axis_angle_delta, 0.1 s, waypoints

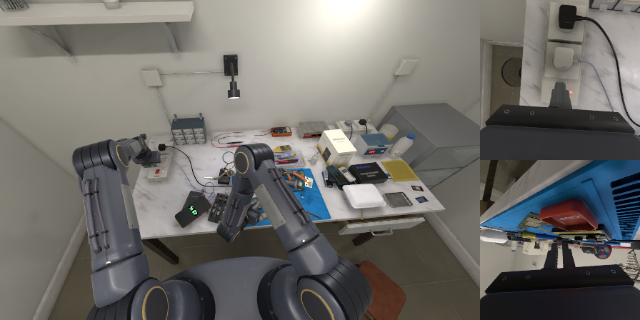R 428 -126 46, 64 -61 -46, 60 78 -20, 9. L 683 374 88, 34 4 -94, 0 -100 -4, 0. Base. Head -6 50. Camera 51 -6 828, 64 -7 -77, -10 -99 0

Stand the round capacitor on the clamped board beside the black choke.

right position: 0.2 0.0 -0.4; rotation: 0.21 -0.98 0.00 1.3; gripper: 0.6
left position: 0.0 0.0 -0.1; rotation: -0.36 0.12 0.93 0.6
base: 0.0 0.0 0.0
head: -0.1 -0.1
